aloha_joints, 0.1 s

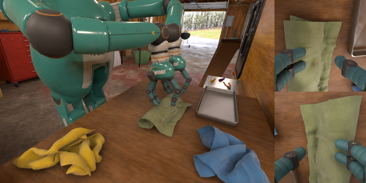R joints 77 35 -66 95 64 -88 -107, 494 -47 884, 22 0 -98, -98 -1 -22, 45, tips 0 -31 145, 12 31 146, -12 31 147. L joints 100 44 -99 99 -98 62 80, 495 85 885, 23 0 -97, 97 2 23, 45, tips 0 31 145, 12 -30 147, -12 -30 147. Torso joints 483. Base. Camera 655 -511 1138, -47 78 -41, 85 53 3
[1.745, 0.764, -1.736, 1.725, -1.717, 1.082, 1.400, 0.35, 0.000, 0.031, 0.145, 0.012, -0.030, 0.147, -0.012, -0.030, 0.147, 1.345, 0.604, -1.160, 1.653, 1.112, -1.535, -1.867, 0.35, 0.000, -0.031, 0.145, 0.012, 0.031, 0.146, -0.012, 0.031, 0.147, 0.483, 0.000, 0.000, 0.000]

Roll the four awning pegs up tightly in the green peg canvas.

[1.757, 0.796, -1.769, 1.904, -1.902, 1.081, 1.617, 0.42, 0.000, 0.036, 0.145, 0.012, -0.035, 0.147, -0.012, -0.035, 0.147, 1.318, 0.641, -1.192, 1.835, 1.001, -1.548, -1.733, 0.42, 0.000, -0.036, 0.145, 0.012, 0.035, 0.146, -0.012, 0.035, 0.147, 0.483, 0.000, 0.000, 0.000]
